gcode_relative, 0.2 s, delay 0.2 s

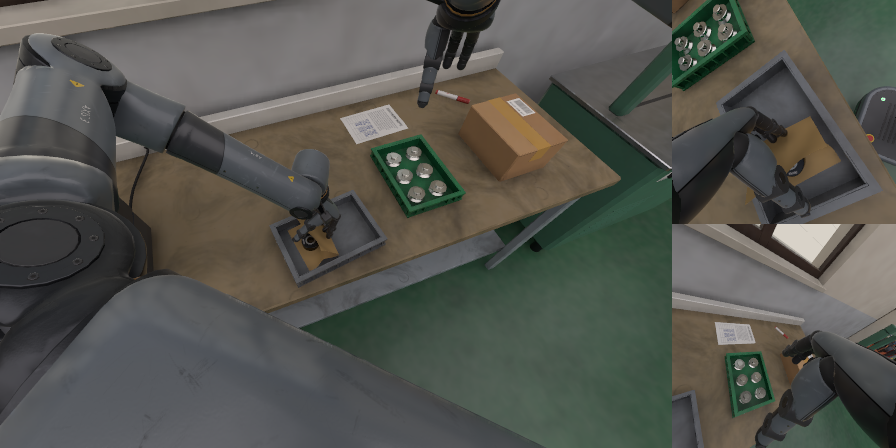R 583 65 1266, 0 0 -100, 100 0 0, 96, tips 17 -13 122, 29 106 123, 6 107 125, -18 107 121. L 417 228 889, -45 30 -84, -71 44 54, 89, tips 17 7 124, 28 -98 126, 6 -100 125, -17 -100 121. Camera 111 28 1545, 47 21 -86, 41 -91 0

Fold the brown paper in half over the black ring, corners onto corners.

T1 G91 G1 X0.0 Y-0.1 Z0.0
T2 G91 G1 X-0.5 Y0.0 Z-7.9 A0.0 B0.0 C0.0 S89.4
